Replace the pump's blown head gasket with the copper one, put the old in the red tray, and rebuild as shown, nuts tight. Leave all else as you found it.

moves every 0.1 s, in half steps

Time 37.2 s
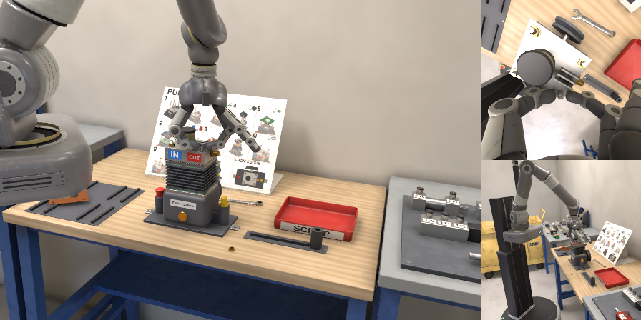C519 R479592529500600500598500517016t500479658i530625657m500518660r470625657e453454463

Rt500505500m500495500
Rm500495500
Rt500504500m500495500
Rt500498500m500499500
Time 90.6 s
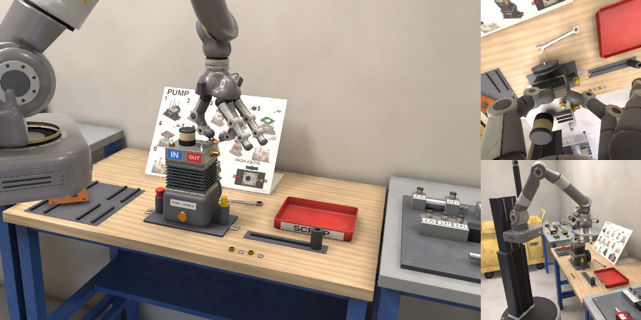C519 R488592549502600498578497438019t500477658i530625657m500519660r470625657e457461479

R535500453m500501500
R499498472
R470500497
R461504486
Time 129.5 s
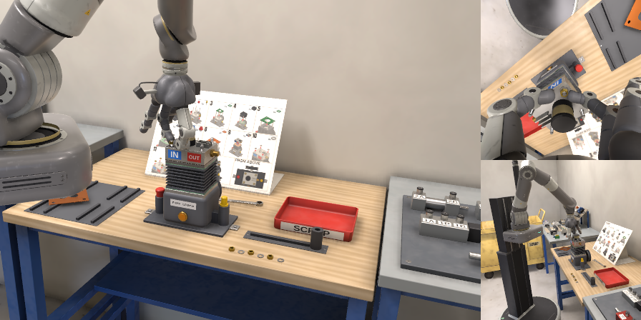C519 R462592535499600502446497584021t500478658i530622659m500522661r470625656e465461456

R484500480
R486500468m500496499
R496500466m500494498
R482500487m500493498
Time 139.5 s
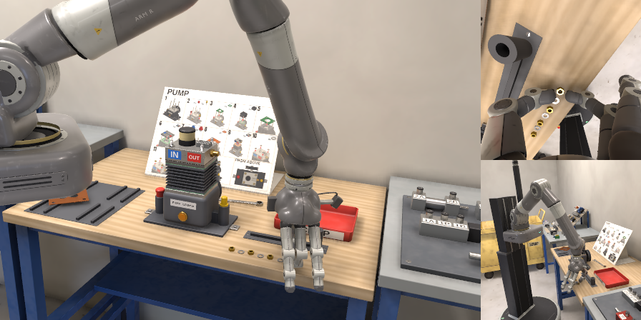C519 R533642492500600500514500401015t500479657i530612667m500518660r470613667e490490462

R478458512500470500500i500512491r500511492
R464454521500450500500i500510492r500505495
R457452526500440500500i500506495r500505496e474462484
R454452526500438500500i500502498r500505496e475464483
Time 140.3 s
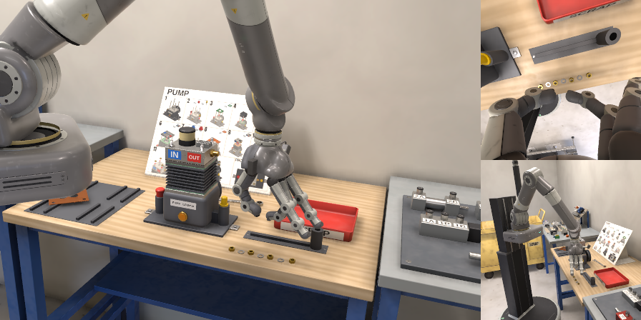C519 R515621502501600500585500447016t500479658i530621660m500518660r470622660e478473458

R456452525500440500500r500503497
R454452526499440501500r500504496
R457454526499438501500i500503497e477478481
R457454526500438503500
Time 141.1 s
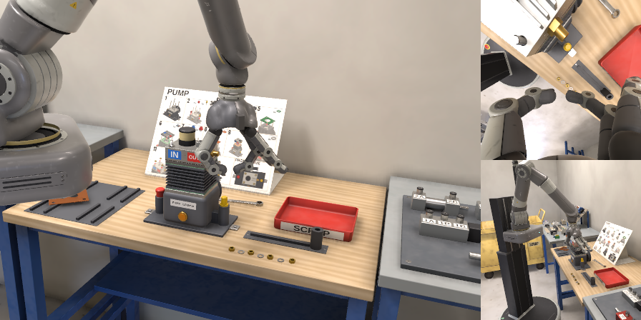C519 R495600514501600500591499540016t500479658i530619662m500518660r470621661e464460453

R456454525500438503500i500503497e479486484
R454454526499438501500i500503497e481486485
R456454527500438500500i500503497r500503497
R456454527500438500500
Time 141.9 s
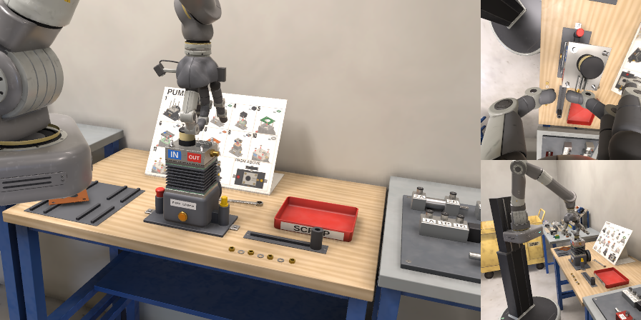C519 R475578526501600500518500598016t500480658i530619662m500518660r470617664e453453448

R457456526500438503500i500505496
R456460527500438503500i500504496r500505496
R454472526499438501500
R457490526500440500500i500503497r500506495
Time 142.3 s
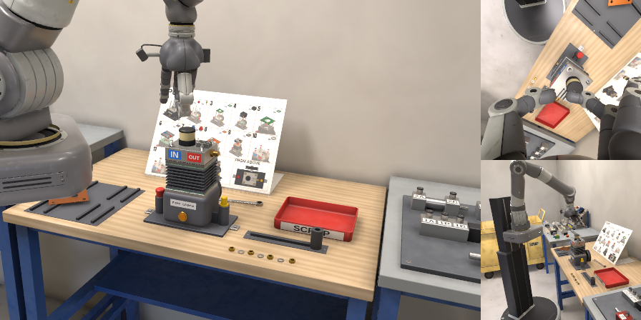C519 R465571532500600500470500595016t500480658i530621660m500518660r470620662e452453446

R463528523500448500500i500503497r500505496
R470562518500458500500r500504496
R482574511501476501500r500503497e548530536
R493568505501492501500i500503497e541528529
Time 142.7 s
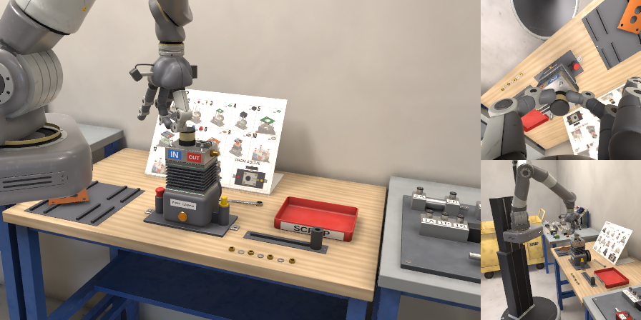C519 R459584536500600500446500584016t500480658i530620661m500519660r470624658e461458453

R499552499e527520524
R501536499i500503497e516514515
R500522500i500503497
R500516500i500503497
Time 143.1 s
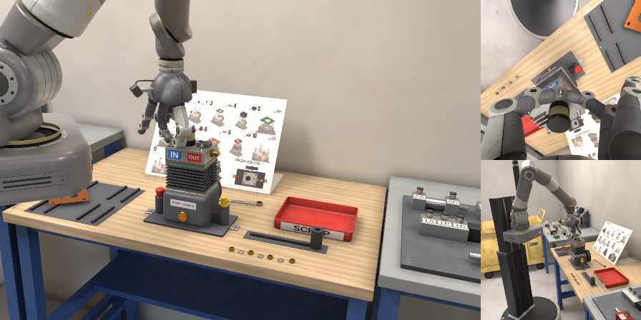C519 R459592536500600500446500584016t500480658i530618663m500519660r470624657e466462457

Ri500506494
R500502500
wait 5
R500502500
hold
hold
Rt500504500m500496500
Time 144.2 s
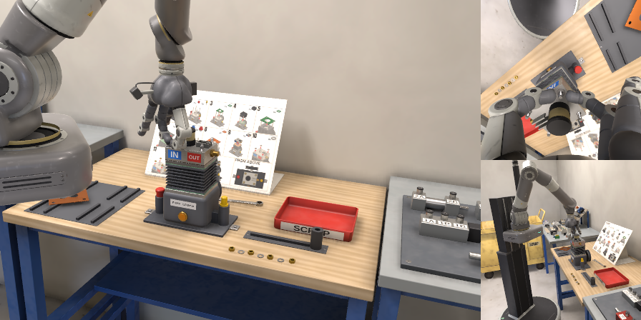C519 R459592536500600500446500584016t500480658i530619662m500518660r470624657e466462458

Rt500505500m500495500
Rm500495500
Rt500504500m500495500
Rt500499500m500499500
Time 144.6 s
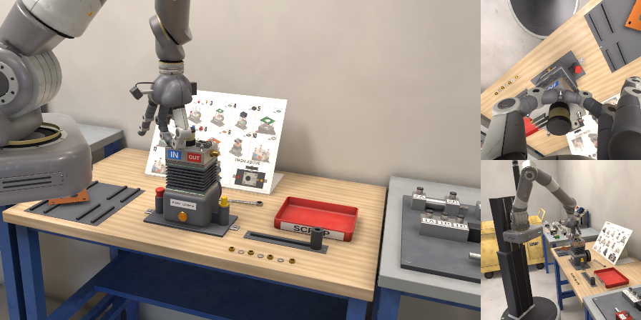C519 R459592536500600500446500584008t500484658i530619662m500514661r470624657e466462458

Rt500500499i500505496m500497498r500498502
Rt500502498i500501500m500494497r500493506
Ri500495504m500495497r500493506
Rt500503498i500491507m500494497r500492506
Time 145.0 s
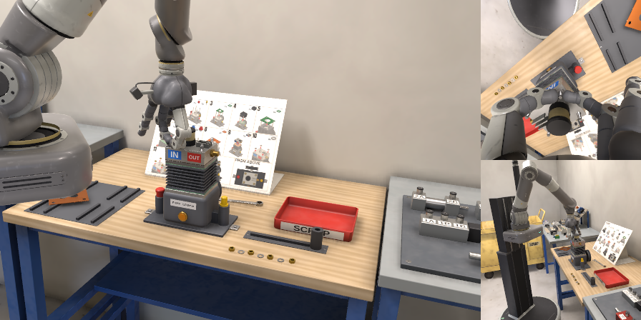C519 R459592536500600500446500584008t500483658i530617664m500514660r470618662e466462458

Ri500492506r500492506
Ri500492505r500492506
R501498499i500494504r500492505
R501494499i500494504r500492505
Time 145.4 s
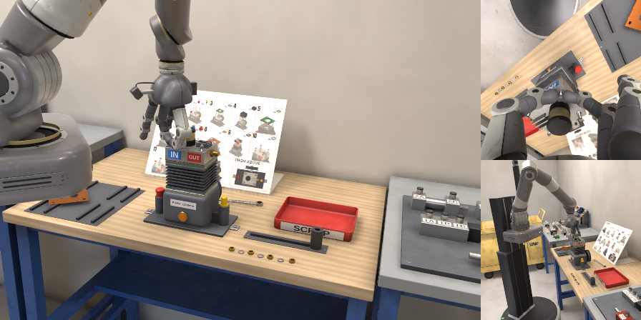C519 R459592536500600500446500584008t500483657i530608670m500514660r470608670e466462458

R500488500i500493504r500492505
R500484500i500496502r500492505
R500480500
R500476500i500497501r500497501
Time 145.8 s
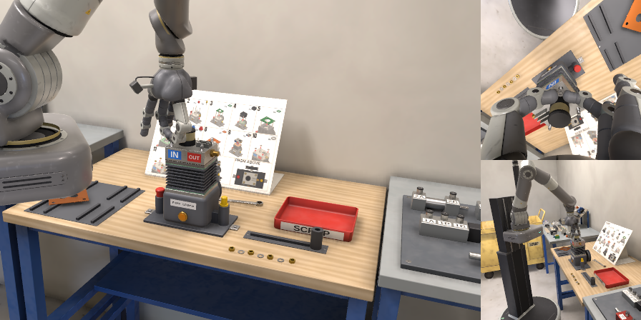C519 R459588536500600500446500584008t500483657i530602673m500514660r470600675e464461456

R500460500
R501442499500502500500i500496502r500499500
R510426492500512500500i500495502r500497501
R523422486499526501500e459476459
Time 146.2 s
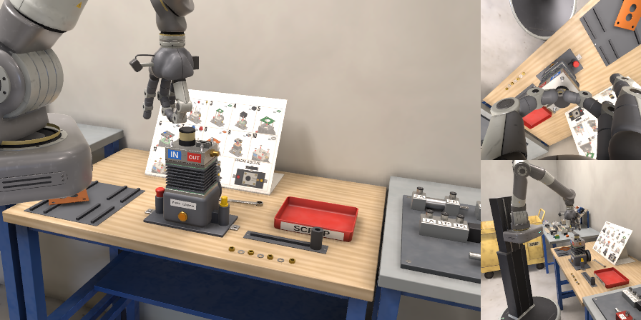C519 R461574535501600501451500587008t500483657i530597675m500514660r470597675e457456450

R540448477499542501500r500497501e467484467
R553482472499556501500e478488480
R555510469499560501500e488494492
R555526469500560500500e497498500
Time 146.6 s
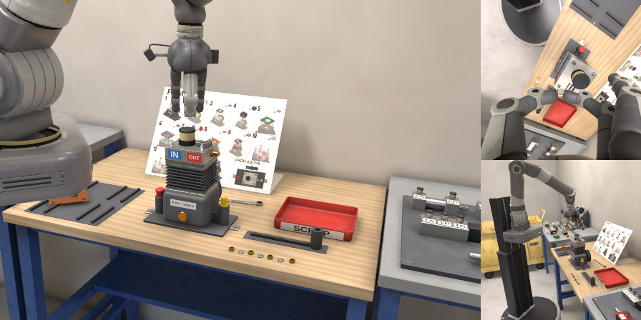C519 R472572528500600500491500600008t500483657i530595676m500514660r470595676e452453445

R555536469499560499500e504502504
R557540468499560499500e512506505
R555540469500560500500
R555538469501560499500
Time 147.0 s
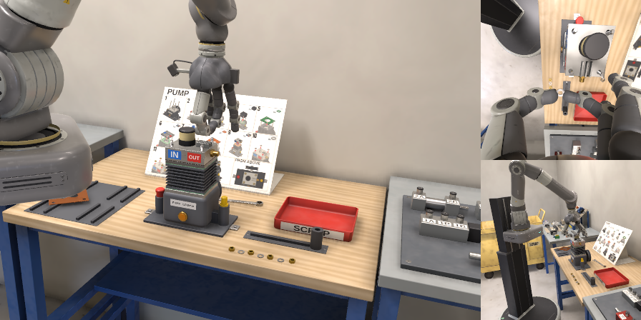C519 R484581521499600500538500592008t500483657i530595676m500514660r470595676e455454446

R554538468500558497500
R554540468500558500500
R555540469500560500500
R555540469500560497500e527518503
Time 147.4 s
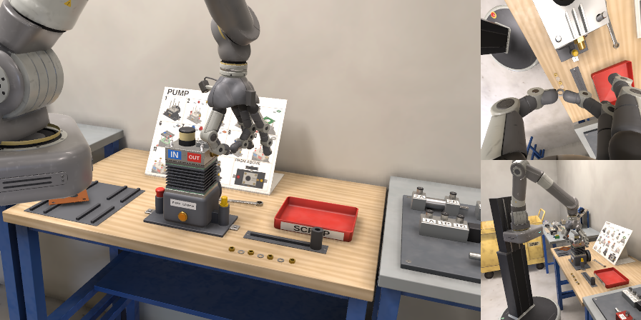C519 R497590514499600500576501565008t500483657i530595676m500514660r470595676e459457447

R554540471500558497500
R555538469501558499500
R555540469500560500500
R555540469499560499500
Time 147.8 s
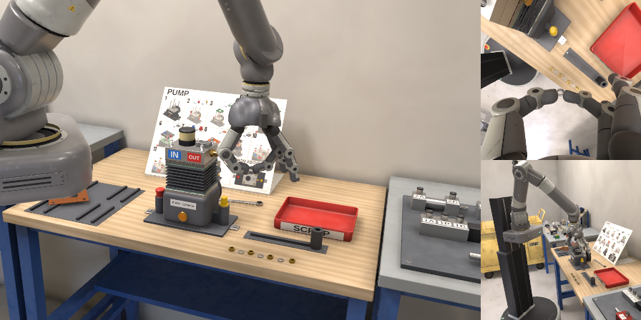C519 R509599507499600500597501524008t500483657i530595676m500514660r470595676e466462447

R552540469500558497500
R552538469501558499500
R555538469501560499500e531528501
R555540469499560499500e531530501
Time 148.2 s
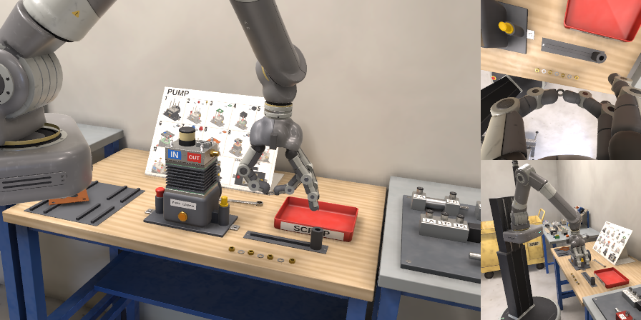C519 R521608499500600500597501477008t500483657i530595676m500514660r470595676e473468448

R554540471499560499500
R550540472501558499500
R547544472501558499500
R546548474499560499500
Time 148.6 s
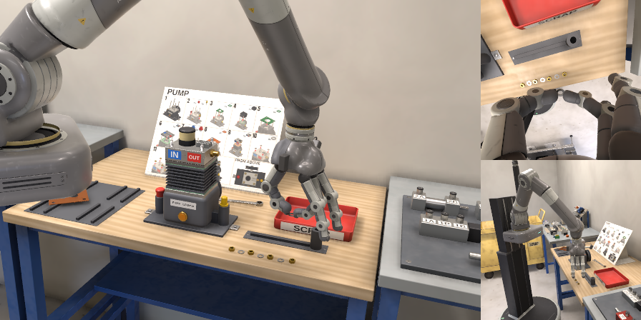C519 R532618493499600500577501436008t500483657i530595676m500514660r470595676e480475450

R537550480499560499500
R530554484500558497500
R519560488500558497500
R511566494501558499500e526540521
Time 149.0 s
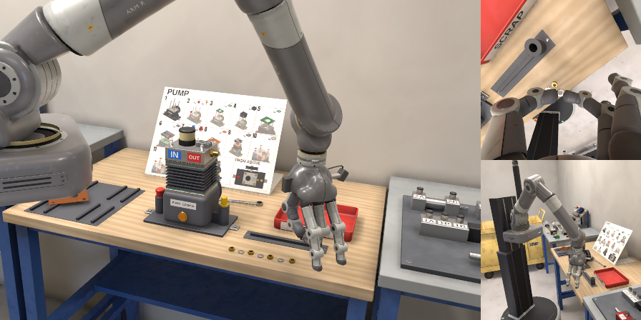C519 R538631490500600500540500408008t500483657i530595676m500514660r470595676e486484455

R504568498501556499500e525540523
R501562499499548499500e521536527
R500546500499528499500e514528521
R499532501
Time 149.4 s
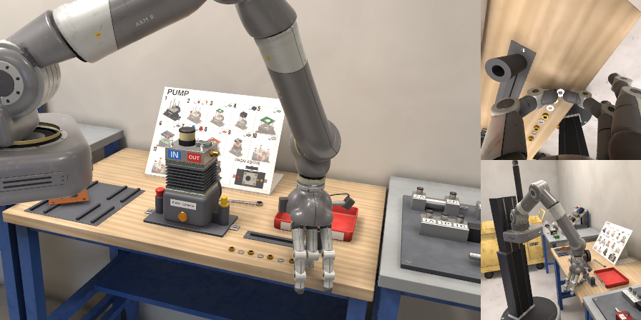C519 R539643490500600500512500401008t500483657i530595676m500514660r470595676e491492459

R500514500
R500502500
hold
hold
Rt500502499m500495498
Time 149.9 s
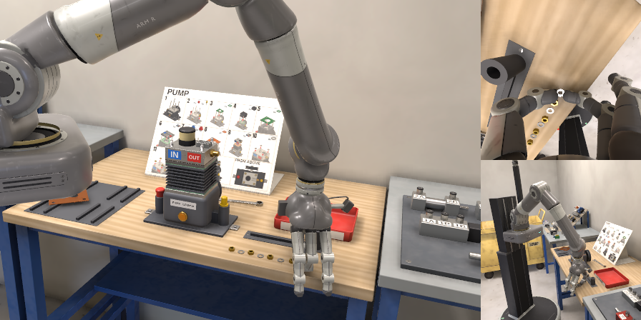C519 R539644490500600500512500401008t500483657i530595676m500514660r470595676e492493460

Rt500501500m500498500
Rt500499500m500501500
Rt500498500m500503500
Rt500496500m500504500
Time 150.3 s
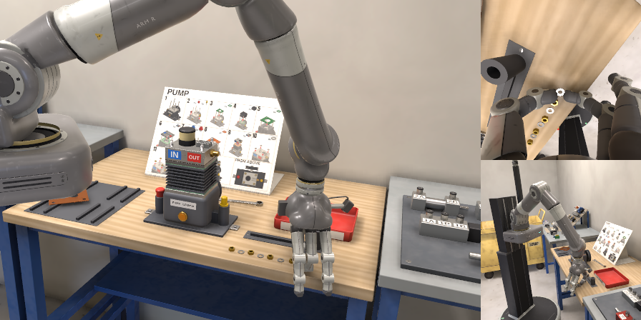C519 R539644490500600500512500401010t500482658i530595676m500515660r470595676e492493460

Rt500489500i500513493m500511500r500513493
Rt500482501i500517491m500518500r500517491
Rt500481507i500517490m500522509r500517490
Rt500485508i500515489r500515490
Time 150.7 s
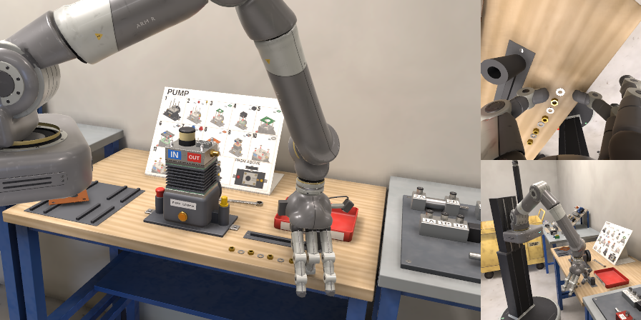C519 R539644490500600500512500401043t500465661i530612667m500532663r470612666e492493460

Ri500513490m500511508r500513490
Rt500493504m500511506
Ri500505496m500512505r500505496
Rt500494502m500513505r500503498
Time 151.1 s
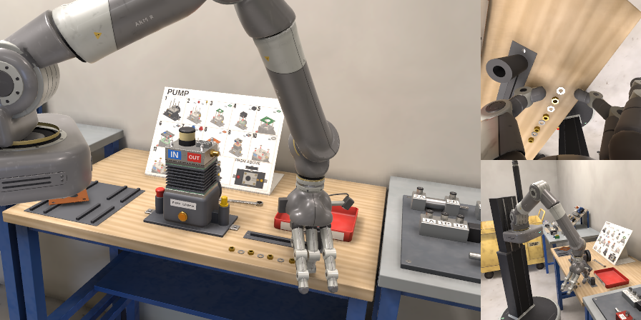C519 R539643490500600500512500401051t500461665i530623658m500535667r470624657e491492460

Rt500495500m500514505
Rt500497498i500501499m500514505
R498514496t500499497m500515505
R498510496m500516505
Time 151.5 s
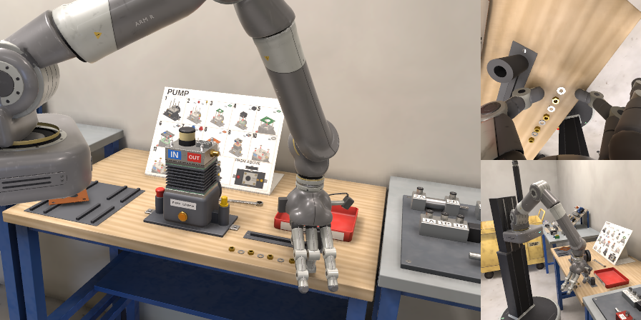C519 R539643490501600499512499401054t500459663i530624657m500536668r470623658e491492460

R498496496501498501500t500500502m500517505
R498478493501492501500m500517505
R498452496503476500500t500500503m500511502
R496430502503456500500t500500502m500495498
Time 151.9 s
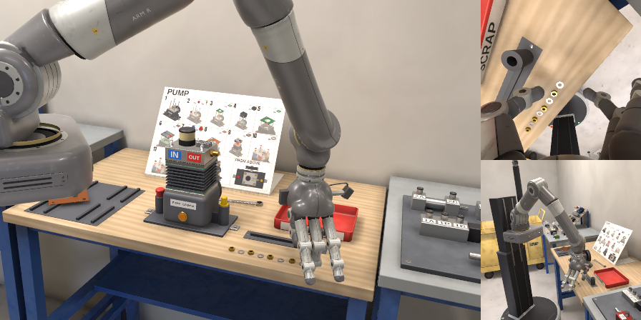C519 R539635490501600500526500403071t500458666i530624657m500552672r470623658e489488458

R488424510500444500500m500489497
R474428520499440501500t500500501m500490497
R462436530499440501500e469458480
R451444536501440501500e471462484
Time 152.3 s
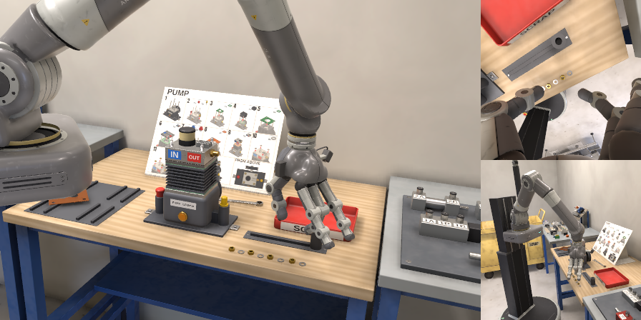C519 R532619495501600500567499425061t500457667i530624657m500542669r470623658e482477453

R444450541501440501500m500499500e467462494
R438452547499440501500e467464500
R436454547499440501500
R437454545500440503500
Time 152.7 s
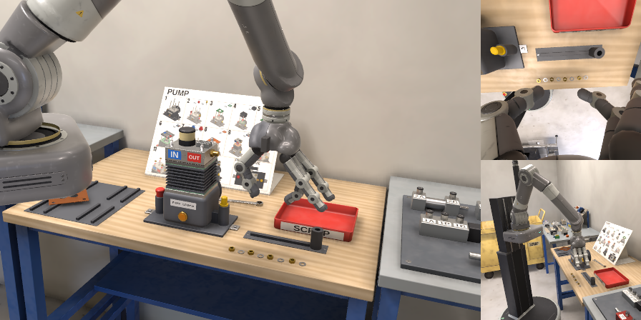C519 R518608505501600500594499465060t500458667i530624657m500541669r470623658e474469453

R437454545500440503500
R437454548500440500500
R437454548500440500500
R436452547500440503500e474480498
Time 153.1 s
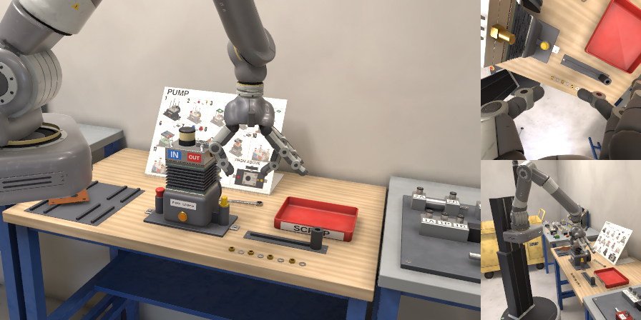C519 R504598516501600500599499511060t500458667i530624657m500541669r470623658e466462454

R436454547500440503500e479484497
R438454547499440501500e477484501
R437454548499440501500
R437454548501438501500
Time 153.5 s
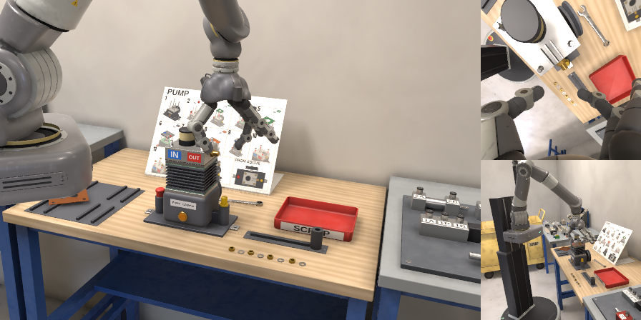C519 R490587527501600500583499556060t500458667i530624657m500541669r470623658e460458455

R437454545501440501500
R437454545499442501500
R440458545499444501500e492496506
R447464541500448503500
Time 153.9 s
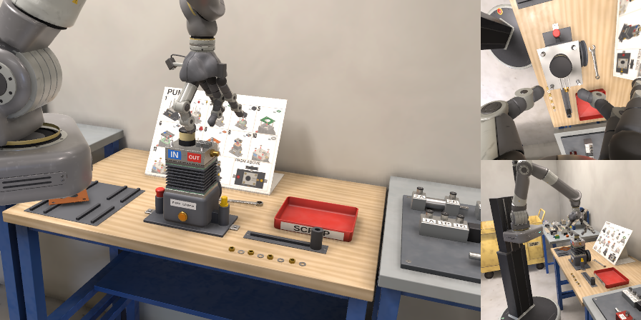C519 R476577537501600500550500587060t500458667i530624657m500541669r470623658e455455456

R463478529500458503500
R478494518500468500500
R489502509500482500500
hold
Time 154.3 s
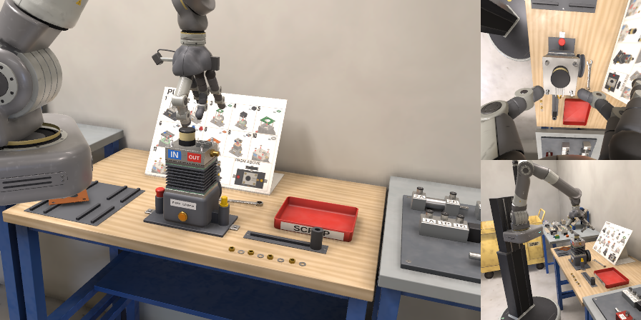C519 R471576540500600500531500595060t500458667i530624657m500541669r470623658e456455457

R500500500
R500500500
Rt500499500
Rt500493505i500496504m500506504r500497503
Rt500476511i500485512m500522510r500486510
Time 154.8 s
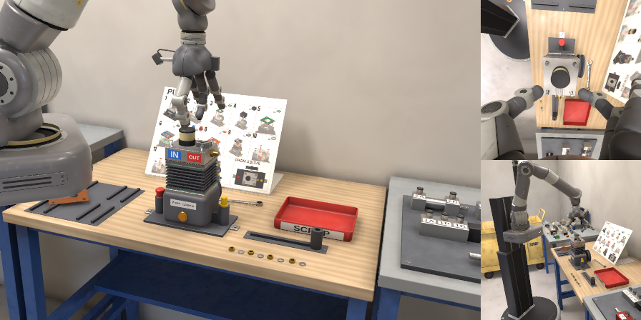C519 R471576540500600500531500595069t500453670i530623659m500545672r470621660e456456457

Rt500465511i500474518m500535510r500479515
Rt500459504i500475515m500534505r500473515
Rt500472499i500480510m500526499r500480510
Rm500514498
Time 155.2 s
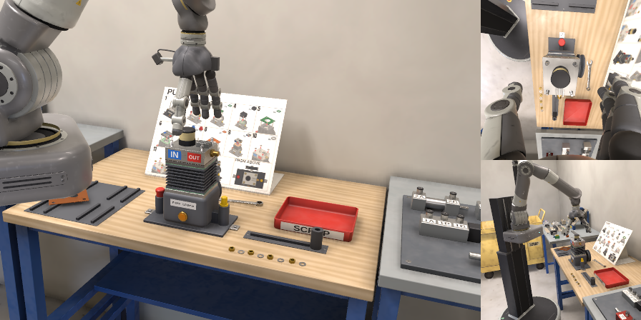C519 R471576540500600500531500595152t500411677i530594677m500586679r470593677e456456457

Rt500494498
Rt500497499
R500504500t500502499i500495500m500496500r500495501
R500522500t500511500i500488500m500488500r500487501
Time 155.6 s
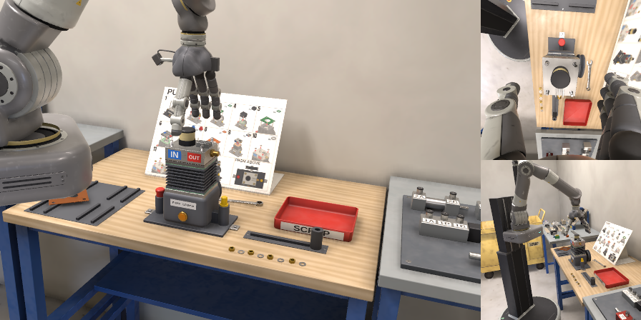C519 R471577540500600500531500595152t500410676i530587678m500587679r470588678e456456457

R499542499t500511500i500488500m500489500r500488500
R500554500t500510499i500489499m500490499r500490499
R500556500t500508499i500489499m500490499r500490499
R500548500t500507500i500489500m500489500r500489500e529522513
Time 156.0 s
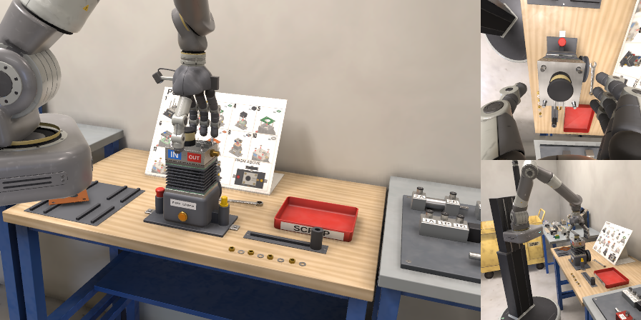C519 R471589540500600500531500595125t500423676i530571678m500571678r470572678e462460461

R499536499t500506500i500488500m500488500r500488500e523518510
R499524499t500507499i500494500m500495500r500495500e513510509
R500516500t500508499i500495500m500495500r500495500e507506507
R500510500t500509500m500497500r500496500e504504504
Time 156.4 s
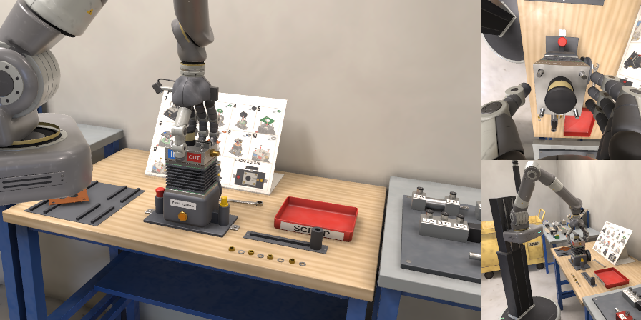C519 R471594540500600500531500595108t500431676i530562678m500563678r470563678e466463463

Rt500499500m500498500r500498500e500502500
Rt500502501i500496500m500496500r500496500
Rt500504500i500499500m500499500r500499500
Rt500506500i500497500m500497500r500497500
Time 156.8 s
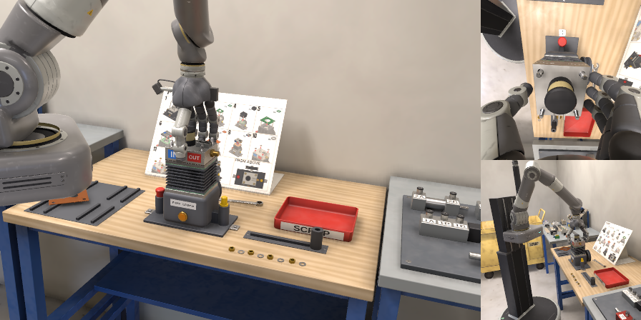C519 R471594540500600500531500595102t500435676i530559678m500560678r470560678e466463463

Rt500506499i500495500m500495500r500495500
Rr500495500
Rt500504500i500495500m500495500r500495500
Rt500503500i500495500m500495500r500495500
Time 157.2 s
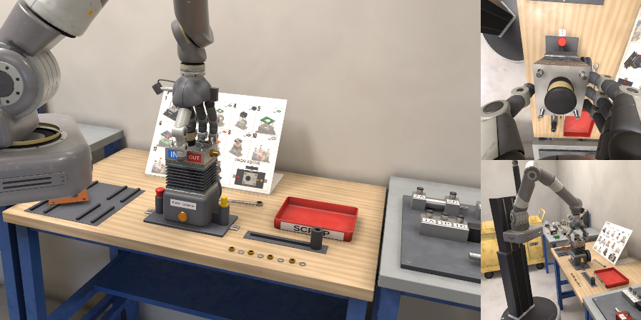C519 R471594540500600500531500595092t500440676i530554678m500554678r470554678e466463463

Rt500504500i500495500m500495500r500495500
Rt500504500i500499500m500495500r500495500
Rt500504500m500501500r500501500
Rt500512500i500493500m500494500r500494500
Rt500525498i500486499m500486499r500486499
Rt500535494i500479498m500479498r500479498
Ri500480498
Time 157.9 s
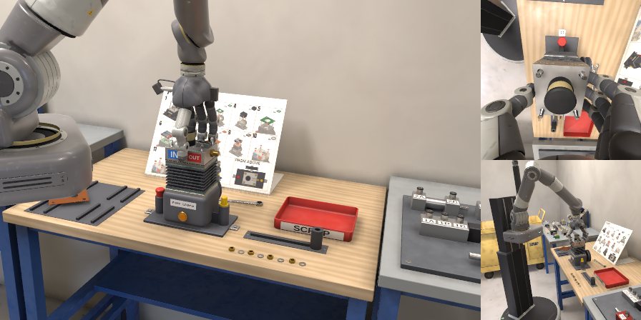C519 R471594540500600500531500595084t500444676i530551678m500551678r470551678e466463463

R500498500t500536493i500478497m500479497r500479497
R500488500
R500476500
R500464500
R500454497
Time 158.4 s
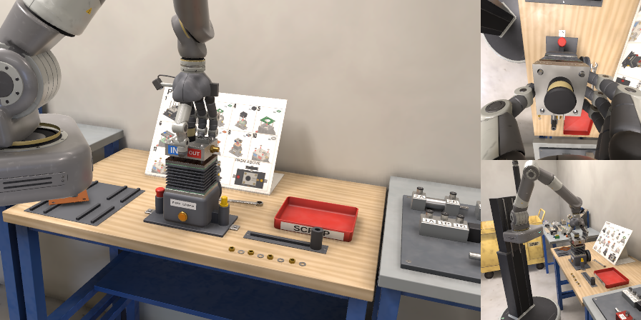C519 R471590540500600500531500595084t500444676i530551678m500551678r470551678e464461462

R500436500
R493424505
R468436520
R441456538
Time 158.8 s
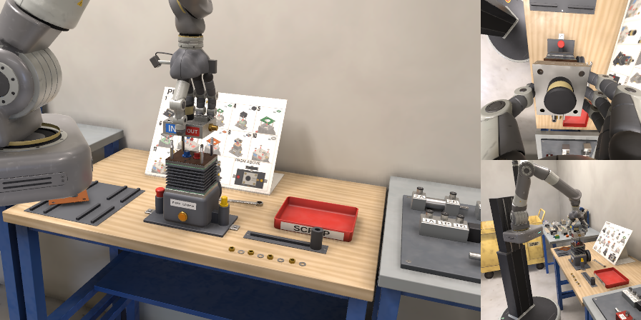C519 R468576542500600500532500595084t500444676i530551678m500551678r470551678e456456459

R426484551e495502538
R420508555e509512552
R418520555e506516562
R418518555
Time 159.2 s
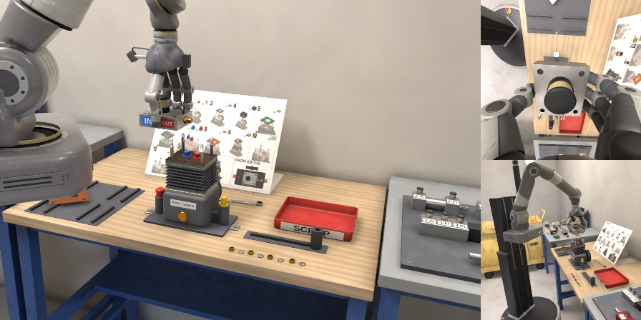C519 R451577554500600499532500595084t500444676i530551678m500551678r470551678e456457470

R416518556
R420518555
R422522553
R423530552
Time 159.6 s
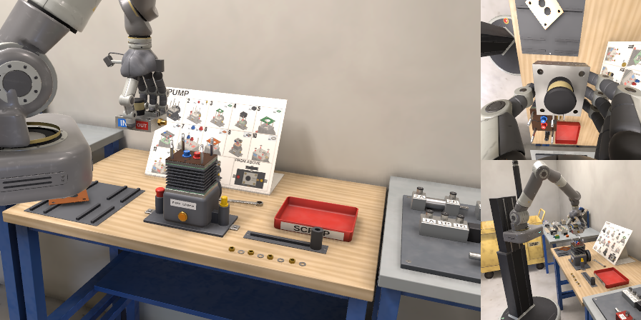C519 R433583567500600499532501595084t500444676i530551678m500551678r470551678e454462486

R430546544
R442564537e502546572
R461578524
R478588515
